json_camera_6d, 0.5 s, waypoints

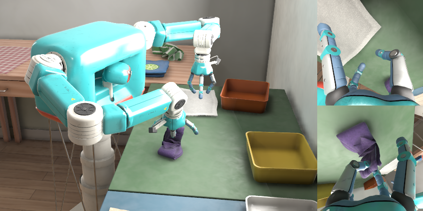R 54 88 1402, 5 54 84, 11 -84 53, 1, tips 0 -6 121, 76 0 121, 0 9 124, -76 0 121. L 172 -60 1631, 1 91 40, 99 4 -11, 38, tips 0 26 123, 94 0 110, 0 -26 123, -96 0 108. Base. Camera 1545, 0 -91 -42
{"right": {"position": [0.054, 0.088, 1.402], "rotation": [-0.993, -0.062, 0.103, 0.108, -0.841, 0.530], "gripper": 0.001, "thumb": [0.000, -0.006, 0.121], "index": [0.076, 0.000, 0.121], "middle": [0.000, 0.009, 0.124], "ring": [-0.076, 0.000, 0.121]}, "left": {"position": [0.172, -0.060, 1.631], "rotation": [0.114, -0.403, 0.908, 0.993, 0.041, -0.107], "gripper": 0.038, "thumb": [0.000, 0.026, 0.123], "index": [0.094, 0.000, 0.110], "middle": [0.000, -0.026, 0.123], "ring": [-0.096, 0.000, 0.108]}, "base": [0.000, 0.000, 0.000]}

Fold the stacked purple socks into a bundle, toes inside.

{"right": {"position": [0.050, 0.129, 1.389], "rotation": [-0.991, -0.082, 0.109, 0.121, -0.896, 0.427], "gripper": 0.000, "thumb": [0.000, 0.022, 0.098], "index": [0.075, 0.000, 0.122], "middle": [0.000, -0.033, 0.080], "ring": [-0.076, 0.000, 0.121]}, "left": {"position": [0.172, -0.060, 1.631], "rotation": [0.115, -0.402, 0.908, 0.993, 0.041, -0.108], "gripper": 0.038, "thumb": [0.000, 0.026, 0.123], "index": [0.096, 0.000, 0.109], "middle": [0.000, -0.026, 0.123], "ring": [-0.095, 0.000, 0.109]}, "base": [0.000, 0.000, 0.000]}
